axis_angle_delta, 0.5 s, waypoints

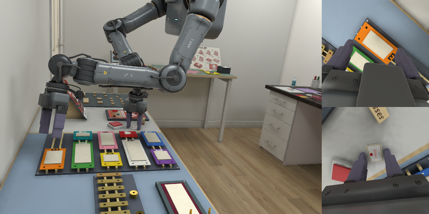R 244 85 832, 0 0 -100, -88 47 0, 39. L 567 390 927, 13 30 -95, 45 -87 -21, 94. Base. Camera 475 1273 1276, -27 -92 -27, -96 25 10

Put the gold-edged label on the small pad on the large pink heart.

right position: 0.0 -0.1 -0.1; rotation: -0.54 0.83 0.13 0.1; gripper: 2.4
left position: 0.0 0.0 0.0
base: 0.0 0.0 0.0
